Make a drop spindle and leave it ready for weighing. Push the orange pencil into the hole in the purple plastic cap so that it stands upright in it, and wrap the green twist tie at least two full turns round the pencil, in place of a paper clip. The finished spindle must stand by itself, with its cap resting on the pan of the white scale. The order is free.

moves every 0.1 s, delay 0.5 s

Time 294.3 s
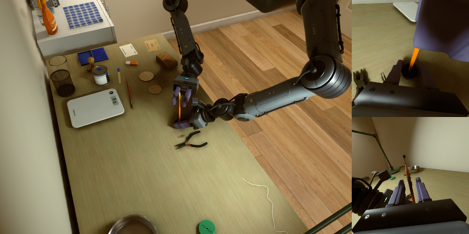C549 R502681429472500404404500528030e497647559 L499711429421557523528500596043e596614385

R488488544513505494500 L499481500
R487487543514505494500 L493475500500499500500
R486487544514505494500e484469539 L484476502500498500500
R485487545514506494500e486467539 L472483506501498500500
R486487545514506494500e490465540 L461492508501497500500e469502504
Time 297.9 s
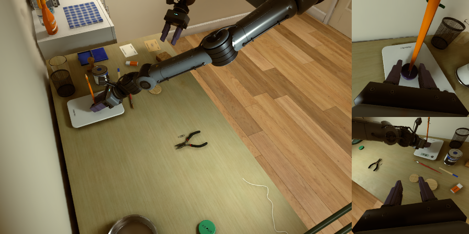C549 R489664501460564434414500552044e480600617 L412705446418557502503500600043e534627438

L501501500500500500519
hold
hold
hold
hold
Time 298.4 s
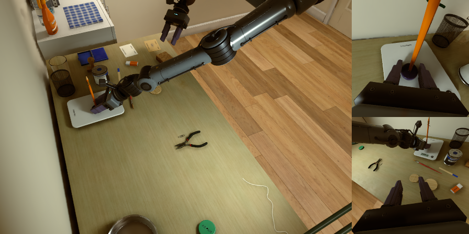C549 R489664502460564434414500552044e480600617 L412706446418557502502500600043e534628439

hold
L501498500
L509491500
L518484499
L524479498
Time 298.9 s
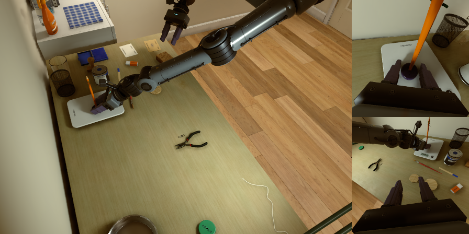C549 R489664502460564434414500552044e480600617 L412707446418557502502500600062e534628439

L525476499e517481459
L527474500
L529473500
L531471500
L532470500
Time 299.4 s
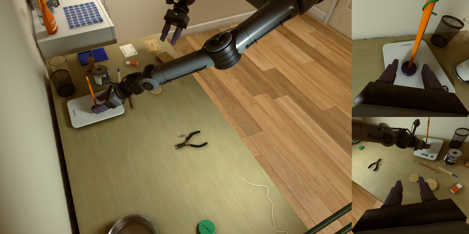C549 R489664501460564434414500552044e480600617 L418702446418557502502501600062e540624424

L531470500
L529472500
L519482500
L507492500
hold
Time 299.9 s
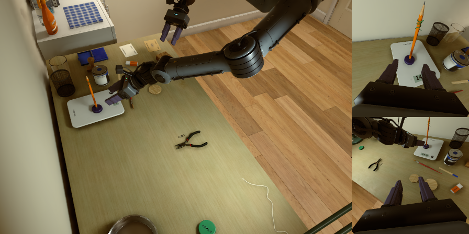C549 R489664502461564434414500552044e481600617 L434686446418557502502500600062e551613404

hold
hold
hold
L500500500
hold
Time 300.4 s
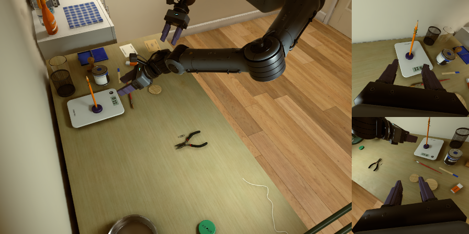C549 R489664502460564434414500552044e480600617 L444676445418557502502500600062e558609398

hold
hold
hold
hold
hold
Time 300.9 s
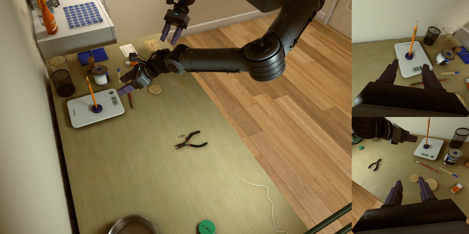C549 R489664502460564434414500552044e480600617 L444677445418557502502500600062e558609398

hold
hold
hold
hold
hold
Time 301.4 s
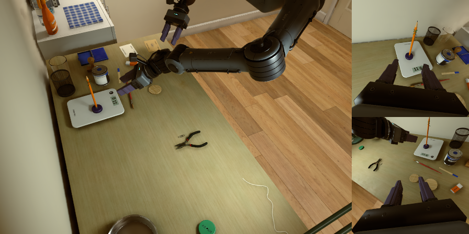C549 R489664502460564434414500552044e480600617 L444677445418557502502500600062e558609398

done
